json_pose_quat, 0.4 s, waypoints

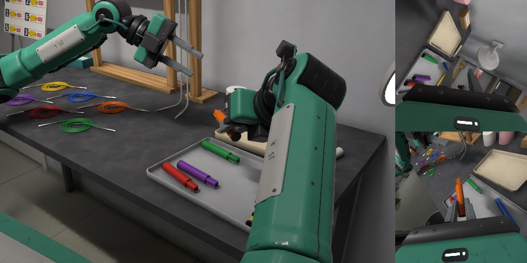R 571 -353 134, 28 74 -60, 79 -54 -30, 18. L 690 -166 190, 35 -81 -46, 35 -34 87, 34. Camera 52 -691 435, 70 56 -45, 62 -78 -1
{"right": {"position": [0.571, -0.353, 0.134], "rotation": [0.317, -0.820, -0.359, -0.312], "gripper": 0.018}, "left": {"position": [0.690, -0.166, 0.190], "rotation": [0.515, 0.818, 0.251, 0.058], "gripper": 0.034}}

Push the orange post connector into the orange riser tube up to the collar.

{"right": {"position": [0.549, -0.397, 0.070], "rotation": [0.249, -0.777, -0.466, -0.344], "gripper": 0.000}, "left": {"position": [0.689, -0.166, 0.190], "rotation": [0.515, 0.817, 0.251, 0.059]}}
